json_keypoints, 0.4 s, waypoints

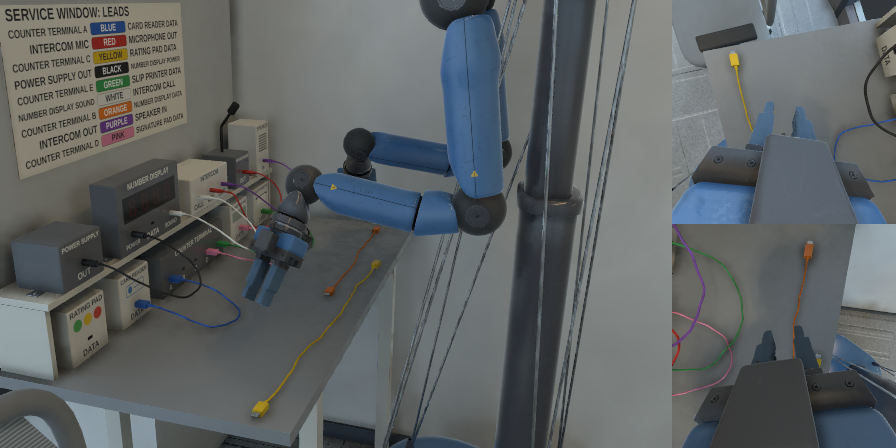R 336 -244 135, 14 -50 -85, -96 -27 0, 29. L 389 331 134, 25 51 -82, 90 -45 0, 29. Base. Camera -14 1393 655, 22 -92 -32, -97 -24 1
{"right": {"points": [319.0, -184.0, 237.2, 359.8, -237.8, 135.0, 312.9, -250.9, 134.8]}, "left": {"points": [358.6, 270.4, 232.7, 411.0, 320.6, 134.1, 367.4, 342.2, 134.0]}, "base": [0.0, 0.0, 0.000]}

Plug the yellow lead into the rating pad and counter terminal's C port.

{"right": {"points": [271.8, -121.9, 188.4, 295.4, -185.8, 86.6, 246.9, -182.7, 85.1]}, "left": {"points": [324.5, 400.9, 180.3, 357.7, 470.9, 85.5, 309.5, 477.1, 85.6]}, "base": [0.1, 0.1, 0.000]}
